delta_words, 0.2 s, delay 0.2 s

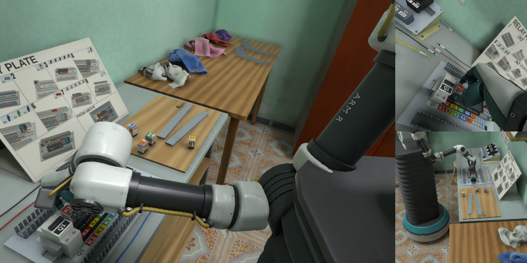R -221 461 333, -1 100 -2, -92 -1 40, 14, tips 16 25 124, 15 63 126, 6 45 62, -10 43 56, -22 41 51. Base. Camera 1322, 6 57 82, 99 -11 0

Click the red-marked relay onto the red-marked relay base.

R right 1 down 13 close 14t502524492i504476490m500500500r500500500l501499501 B500500500
